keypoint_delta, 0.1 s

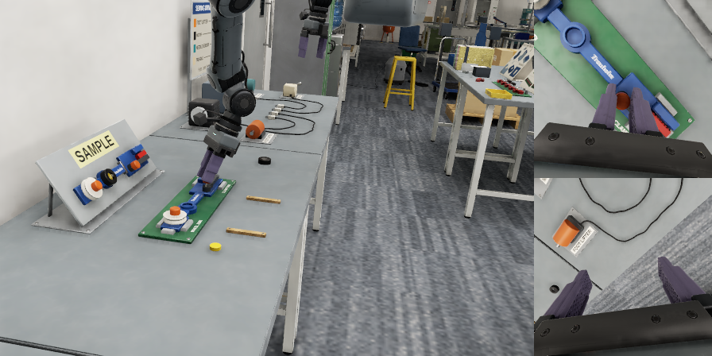R 179 202 1983, -9 100 0, 71 6 70, 94. L -130 447 1251, -36 91 -18, -45 0 89, 22. Base. Camera 508, 2 33 94, 100 -6 0

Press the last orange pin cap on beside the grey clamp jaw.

L499502500510500480490500519 B500500500
